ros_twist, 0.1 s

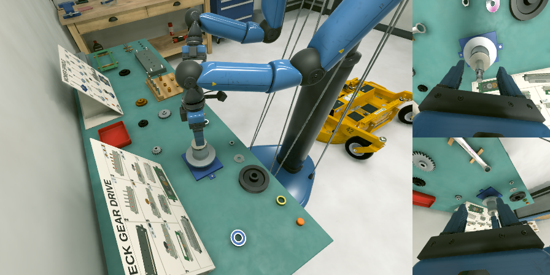R 416 -242 214, 33 47 -82, -82 57 0, 64. L 542 14 173, -1 1 -100, 39 92 0, 72. Base. Camera 722 446 673, -29 -60 -75, -86 50 -7

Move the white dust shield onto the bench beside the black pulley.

right_twist: {linear: {x: 0.000, y: 0.000, z: 0.000}, angular: {x: 0.00, y: 0.00, z: 0.00}}
right_gripper: {position: 0.064}
left_twist: {linear: {x: 0.005, y: -0.016, z: -0.115}, angular: {x: 0.01, y: -0.03, z: -0.03}}
left_gripper: {position: 0.072}
cmd_vel: {linear: {x: 0.000, y: 0.000}, angular: {z: 0.00}}
